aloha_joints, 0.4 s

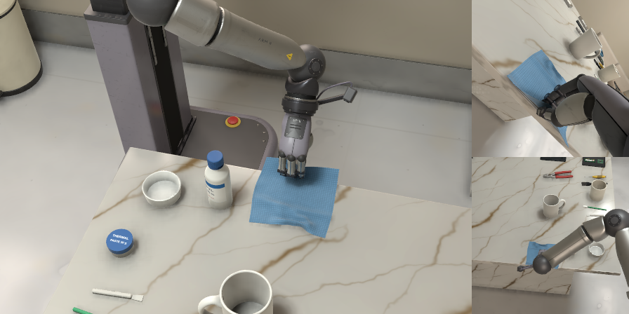R joints 144 64 7 109 -113 -76 131, 407 -432 19, -1 -2 -100, 0 -100 2, 0, tips 14 33 104, 18 45 105, 4 42 102, -11 46 102. Torso joints 664. Camera 586 -1226 995, -23 62 -75, 96 28 -7
[2.508, 1.118, 0.124, 1.909, -1.970, -1.327, 2.286, 0.00, 0.014, 0.033, 0.104, 0.018, 0.045, 0.105, 0.004, 0.042, 0.102, -0.011, 0.046, 0.102, 0.664]

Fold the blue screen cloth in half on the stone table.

[2.724, 1.334, 0.068, 1.757, -1.742, -1.273, 1.898, 0.00, 0.014, 0.034, 0.104, 0.018, 0.044, 0.104, 0.004, 0.042, 0.102, -0.010, 0.046, 0.102, 0.664]
